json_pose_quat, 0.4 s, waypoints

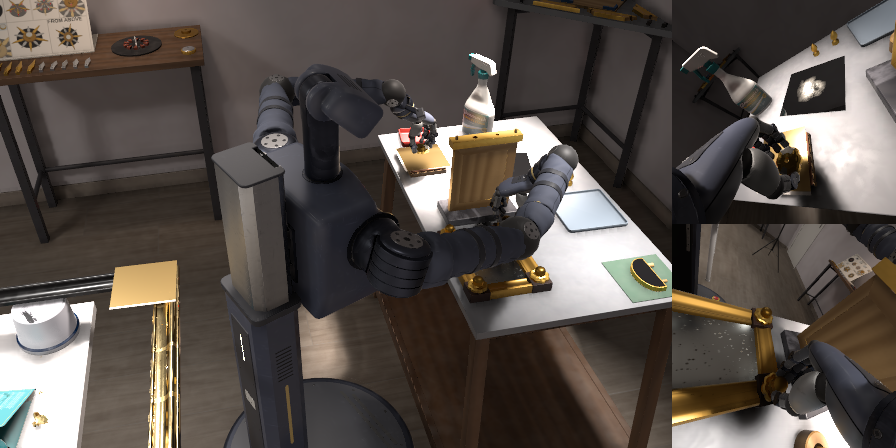R 602 -19 805, 0 0 -100, -53 85 1, 19, tips 15 29 125, 22 64 126, 4 61 125, -12 62 121, -28 63 110. L 607 337 850, 0 0 -100, -100 1 0, 39, tips 17 -20 124, 21 -74 125, 4 -75 125, -12 -69 122, -28 -71 109. Base. Camera -561 -975 1887, 44 67 -60, 83 -56 -2
{"right": {"position": [0.602, -0.019, 0.805], "rotation": [0.001, 0.278, -0.961, -0.003], "gripper": 0.019, "thumb": [0.015, 0.029, 0.125], "index": [0.022, 0.064, 0.126], "middle": [0.004, 0.061, 0.125], "ring": [-0.012, 0.062, 0.121], "little": [-0.028, 0.063, 0.110]}, "left": {"position": [0.607, 0.337, 0.850], "rotation": [0.000, -0.705, 0.709, 0.000], "gripper": 0.039, "thumb": [0.017, -0.020, 0.124], "index": [0.021, -0.074, 0.125], "middle": [0.004, -0.075, 0.125], "ring": [-0.012, -0.069, 0.122], "little": [-0.028, -0.071, 0.109]}, "base": [0.000, 0.000, 0.000]}

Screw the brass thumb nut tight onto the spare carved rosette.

{"right": {"position": [0.602, -0.020, 0.804], "rotation": [0.000, 0.039, -0.999, 0.002], "gripper": 0.002, "thumb": [0.016, 0.044, 0.120], "index": [0.021, 0.055, 0.123], "middle": [0.004, 0.060, 0.124], "ring": [-0.012, 0.059, 0.121], "little": [-0.028, 0.060, 0.110]}, "left": {"gripper": 0.025, "thumb": [0.016, -0.035, 0.121], "index": [0.021, -0.065, 0.124], "middle": [0.004, -0.070, 0.124]}}
